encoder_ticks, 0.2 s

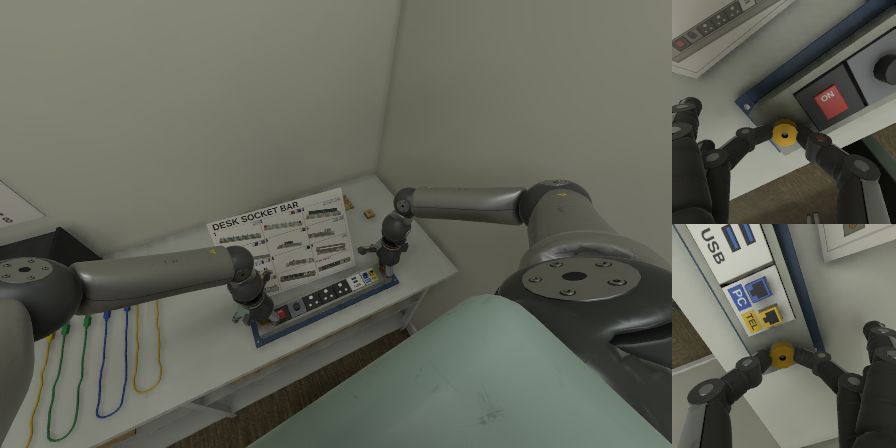R joints 43 63 -74 92 -60 -22 132, 436 -408 65, 5 -2 -100, 93 -37 5, 18, tips 0 -20 145, 23 80 144, 0 16 146, -23 86 142. L joints 80 1 -127 79 -53 -5 -144, 472 7 64, 3 3 -100, -71 -71 -4, 19, tips 0 20 145, 23 -82 143, 0 -17 146, -23 -78 145. Torso joints 917. Base. Head -30 50. Camera 122 -42 840, 56 -32 -77, -50 -87 0
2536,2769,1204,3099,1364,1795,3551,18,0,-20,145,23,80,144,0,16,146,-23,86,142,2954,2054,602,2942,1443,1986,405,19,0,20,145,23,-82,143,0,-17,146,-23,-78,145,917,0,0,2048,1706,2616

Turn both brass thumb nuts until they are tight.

2521,2758,1234,3091,1337,1778,3842,4,0,-5,139,23,80,145,0,-5,136,-23,86,142,2965,2050,585,2950,1458,1993,343,4,0,5,139,23,-82,144,0,5,137,-23,-78,145,917,0,0,2048,1707,2616
